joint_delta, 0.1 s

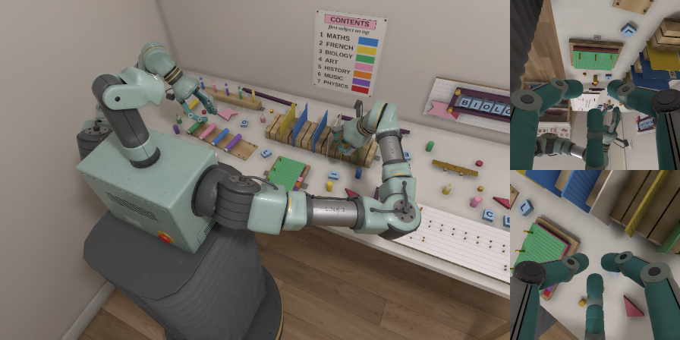R joints 54 63 -43 100 -113 94 -86, 512 -318 166, 24 48 -84, 1 -87 -49, 15, tips 0 -16 146, 13 8 146, -13 8 146. L joints 67 45 -40 131 -115 109 83, 381 107 272, 6 -57 -82, 82 50 -29, 29, tips 0 23 147, 19 -11 147, -20 -11 147. Torso joints 366. Base. Camera -271 -497 996, 52 37 -77, 46 -88 -10

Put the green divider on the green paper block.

R643431377399349596442501t500500500i500500500m500500500 L500500500500500500500501t500500500i500500500m500500500 B500500500
